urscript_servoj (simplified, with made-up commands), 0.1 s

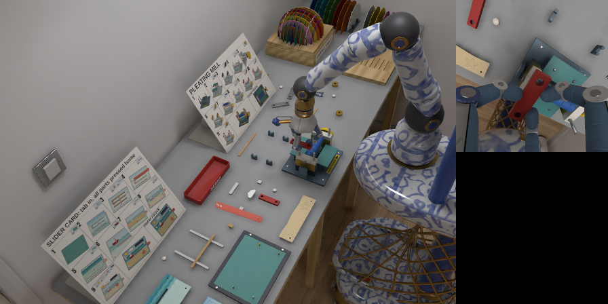R joints -44 18 -25 125 12 39 98, 396 137 152, 1 0 -100, 5 -100 0, 26, tips 0 -22 133, 18 10 132, -18 10 132. Torso joints 580. Base. Camera -43 1120 1290, 42 -54 -73, -84 -53 -9
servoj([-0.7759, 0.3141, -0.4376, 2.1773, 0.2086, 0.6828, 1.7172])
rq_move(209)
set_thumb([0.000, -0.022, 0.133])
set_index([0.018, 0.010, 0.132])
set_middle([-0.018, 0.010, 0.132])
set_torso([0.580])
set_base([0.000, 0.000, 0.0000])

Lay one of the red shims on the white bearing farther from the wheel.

servoj([-0.7702, 0.3142, -0.4368, 2.2463, 0.2225, 0.6230, 1.7189])
rq_move(235)
set_thumb([0.000, -0.018, 0.131])
set_index([0.016, 0.007, 0.130])
set_middle([-0.017, 0.007, 0.130])
